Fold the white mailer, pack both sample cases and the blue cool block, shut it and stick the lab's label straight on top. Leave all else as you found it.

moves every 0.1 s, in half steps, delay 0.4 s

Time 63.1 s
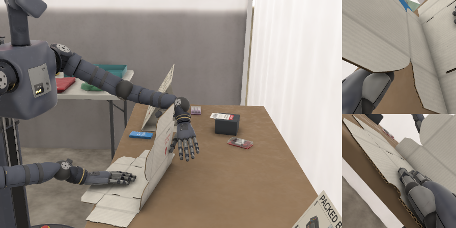C519 R442699585542590509586457528030t556603574i527644596m505653602r482645597l460623585e341647524 L513673615511598486499515599033t564400574i526357597m504347602r482356598l460377585e446625691

Rt496501502 Lt501500500
Rt500499501m503493507
Rt499500501i500494506
R497510500t498500502 L509500523500498507500t499500500
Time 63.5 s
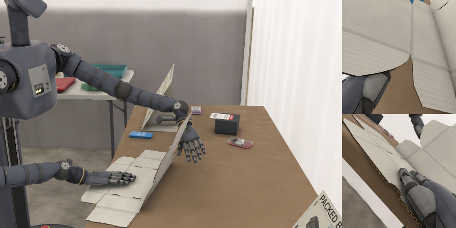C519 R442699585542590509586457528030t555604574i527644596m505654602r482646597l460623585e341647524 L518675614519597484490518598029t556396574i526357597m504347602r482356598l460377585e446626690

R497500502496502508500t499499501e519488489 L518498556501496514500
R497488502496504508500t497500501i501495506 L525494593502494520500
R498476501496504508500t496500501i501495506 L524492616506492525500
R497466502496504505500t498501500i500497503m502496503 L504484625508490521500t498499500e503478569
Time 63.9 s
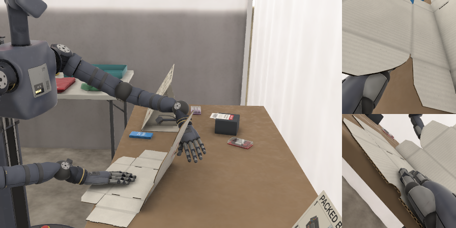C519 R442698585542590509586457528030t555604574i527644596m505653602r482645597l460623585e341647524 L518675614519597484490518598030t557397574i526357597m504347602r482356598l460377585e446627690

R497458500498504504500t503501499i500501499m501500500 L474474622508490511500t501500500
R498454497497500507500t504500499i499505495m498505495 L444470597508486504500t501500500
R498450494497496510500t504500499i499505495m497505495 L425462557504482502500t500500501
R499450491497494512500m497504496 L414460525501480502500t499500500
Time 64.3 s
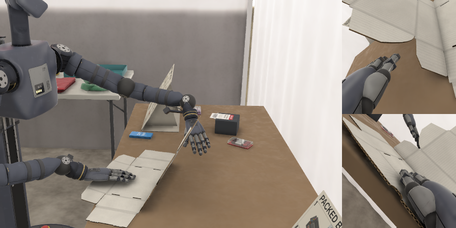C519 R442695585540592506588460526024t551604576i527639602m507648608r482645598l460623585e343645522 L523674635504599487482514597030t556396574i526357597m504347602r482356598l460377585e447623695

R499440481495490521500 L401458510500476500500t501500500
R497426475494484529500t501500500 L385458504500472500500t500500499
R495418472493482532500 L372462496498470501500t499500500
R493422473493480532500 L365470484498466501500t499500500
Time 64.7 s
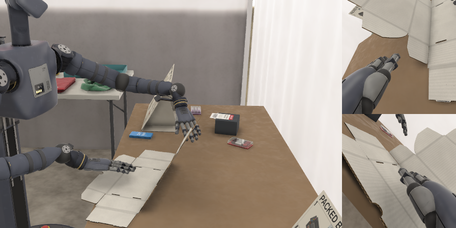C519 R441685585535594505590465527028t556604575i527643598m505651604r482645598l460623585e346641518 L510667653503600492470509595030t556396574i526357597m504347602r482356598l460377585e440623721

R494432475494482529500 L383478478500470503500
R496444478496486525500t498501500 L412482480500476503500
R499466488499490516500 L449490487500486503500
R500486497500496507500 L479496495
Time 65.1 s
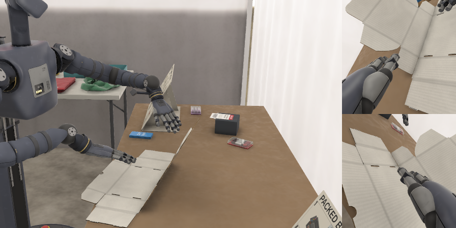C519 R440670579515599502591485538030t557603574i526643597m504653602r482645598l460623585e356626509 L486659653505600493451509587029t555396574i526357597m504347602r482356598l460377585e428619741

Rt501500500
hold
hold
Rt499500500
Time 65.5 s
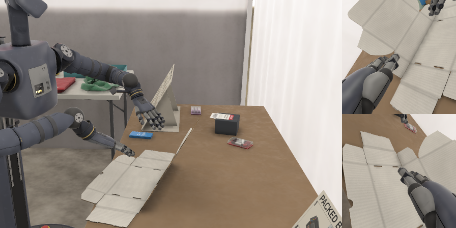C519 R439660575501600500588499547029t556604574i526643597m504653602r482645598l460623585e362615505 L469656650506600493438509578030t555396574i526357597m504347602r482356598l460377585e422619746

hold
L497500500
hold
Rt498501500
Rt500500501
Rt501500500
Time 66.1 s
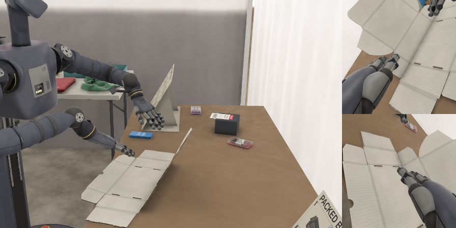C519 R439660575500600500588500547030t557603574i526643597m504653602r482645598l460623585e362615505 L469655650505600493439508578030t555396574i526357597m504347602r482356598l460377585e422619746

Rt501500500 Lt501500501i500500501
Lt514512507i497506507m500512511r500503504
Rt501500500 Lt523538524i493517516m499554524r501528519l501512510
Lt509568541i490526521m500595503r504579515l508549519
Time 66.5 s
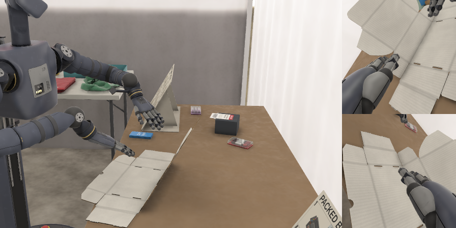C519 R439660575500600500588500547030t556604575i526643597m504653602r482645598l460623585e362615505 L469655650505600493439509578030t555396574i526357597m504347602r482356598l460377585e422619746

Lt471588544i492526518m502592462r507597476l516578495
Rt499500500 Lt441582527i496523512r506571449l516568466
Lt448551509
Rt498501500 Lt471525498r501503481l507505476
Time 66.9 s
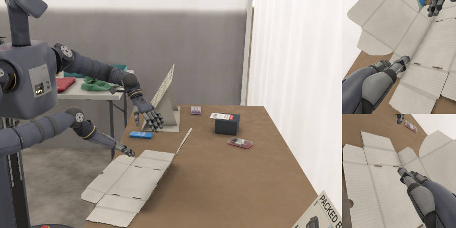C519 R439660575500600500588500547030t557603574i526643597m504653602r482645598l460623585e362615505 L469655650505600493439508578028t574417588i522367608m503381623r483373612l461384592e422619746

Lt489509498m500500495r500500495l500500493
Rt498501500 Lm500500496l501500496
Lr500500499
Rt501499500 Ll501500498
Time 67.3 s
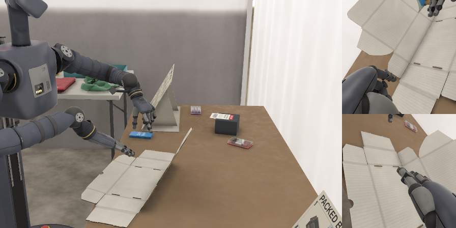C519 R439660575500600500588500547030t558603574i526643597m504653602r482645598l460623585e362615505 L469655650505600493439509578067t522506625i516394623m506456579r490460569l478461566e422619746

Rr500501498
Rt515488507i499494507m500497503r500500499
Rt523461524i497484515m500487511r502493507l501498502
Rt509432541i496475520m500471519r503483515l505493508
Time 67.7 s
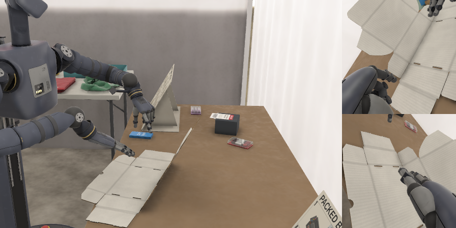C519 R439660575500600500588500547029t555604574i526643597m504653602r482645598l460623585e362615505 L469655650505600493439508578072t515512623i516394623m506456575r490460566l479462561e422619746

Rt470413544i496474518m499465517r504476518l509487513
Rt441419527i498483510m499472511r504472516l510486513
Rt452449510i499486507m500482505l506491508
Rt470474498m500490502r501486506l503497503
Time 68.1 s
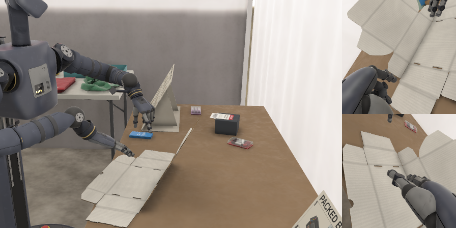C519 R439660575500600500588500547042t574582589i524633608m504645610r483642601l460622586e362615505 L469655650505600493439508578072t515512623i516394623m506456575r490460566l479461560e422619746

Rt488491497l502496503
hold
Rr500499500
hold
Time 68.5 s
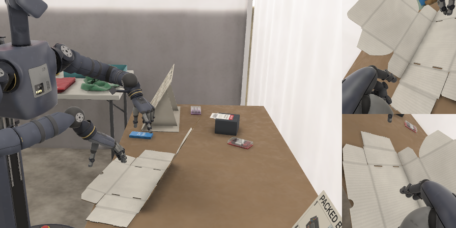C519 R439660575500600500588500547096t524494625i521608624m504610625r487612620l470607600e362615505 L469655650505600493439509578072t515512623i516394623m506456575r490460566l479461560e422619746

R507502493500492500500 L492502489499494498500t500487502i499514502
R520510476502476499500 L473504465498484497500t500484500i499519497
R534518458502460499500e504476492 L454508439498474497500t500484497i500516495
R546520445503450498500e518476497 L441510422496466495500t500488491i501513485
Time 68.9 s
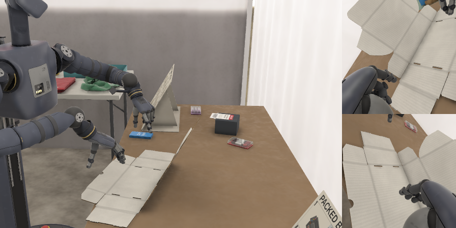C519 R439660575500600500588500547096t515488623i521606624m504606625r487607622l472604602e362615505 L469655650505600493439509578072t515512623i516394623m506456575r490460566l479461560e422619746

R556522438502444496500 L434510412495462494500t501488484i501510486
R563530440502440496500 L431510407496458491500t500492488i500504493e514592369
R564540452502438496500 L427510402496456491500t500496491i500502496e506590343
R564560479502446499500 L425510399494454492500t499499500i500501500e489580328
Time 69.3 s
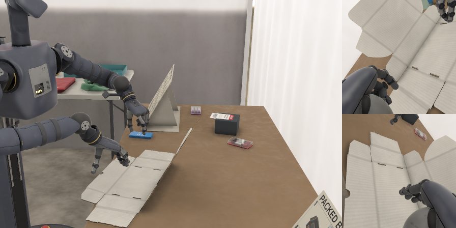C519 R444662570500600501577499564096t515488623i521606624m504606625r487607622l472604602e362613504 L462657641508599493428511569045t515495622i515414620m506456575r490460566l479461560e424625741

R557574504497458500500 L429520405494458492500t500494500i501507497m500500497r500499498l500500498e473564342
R533568508496476501500 L444556429494474485500t500497499i500502499m500500499r500500499l500500499e461544412
R511550505493492500500 L461590456495490479500t501492496i501506497m500500498r500500498l500499498e458532479
R498534501 L475590476494498482500t500502498i499497500m500500502r500500501l500500501e463522507
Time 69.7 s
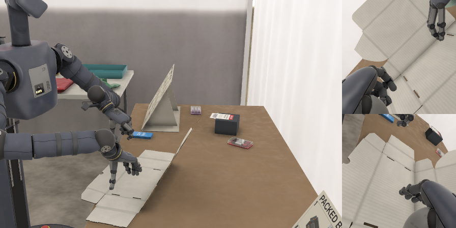C519 R457670558501600503543496590096t515488623i521606624m504606625r487607622l472604602e372614508 L448659621516598492412518543031t516485608i516422609m506456575r490460566l479461560e426644715

R496528501 L484566484495502486500
R497530500495500504500 L496536491i499495501
Rm500502501
Rm500502502 L504502499500500500500
